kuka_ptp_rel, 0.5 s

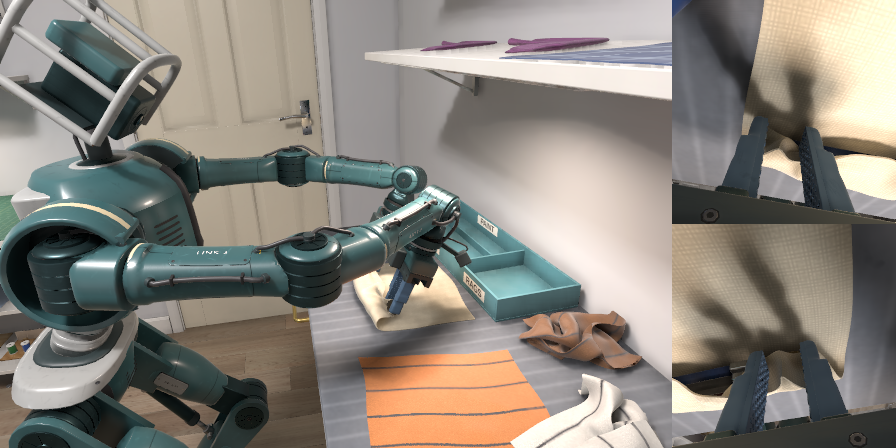R joints 86 10 -86 50 101 -107 42, 517 -81 28, -40 2 -92, 0 -100 -2, 26. L joints 86 11 -88 51 102 -107 42, 517 93 24, -41 0 -91, 1 -100 0, 26. Torso joints 268. Base. Camera 345 -774 498, 9 92 -39, 99 -13 -7

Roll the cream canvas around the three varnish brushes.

R: PTP_REL {A1 3.30, A2 6.09, A3 1.37, A4 14.60, A5 -3.72, A6 5.02, A7 7.50}
L: PTP_REL {A1 3.53, A2 5.98, A3 1.37, A4 14.43, A5 -3.70, A6 4.93, A7 7.53}
